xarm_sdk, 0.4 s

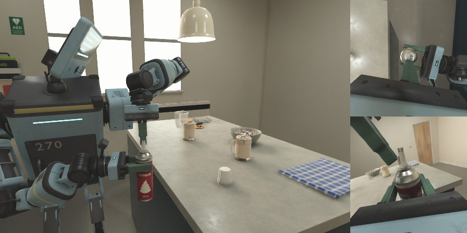R 447 280 147, 22 98 1, 98 -22 -2, 54. L 426 271 213, 34 -6 -94, -20 -98 -1, 0. Camera 1085 115 436, -91 37 -20, 38 92 -1
right.set_servo_cartesian([447.0, 279.6, 146.6, -70.9, -88.7, -31.7])
right.set_gripper_position(416)
left.set_servo_cartesian([426.1, 271.4, 213.4, -179.5, -20.0, -11.7])
left.set_gripper_position(0)

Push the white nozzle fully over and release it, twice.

right.set_servo_cartesian([442.2, 281.7, 148.2, -48.1, -89.4, -53.9])
right.set_gripper_position(339)
left.set_servo_cartesian([445.1, 267.6, 214.0, -179.5, -20.7, -11.6])
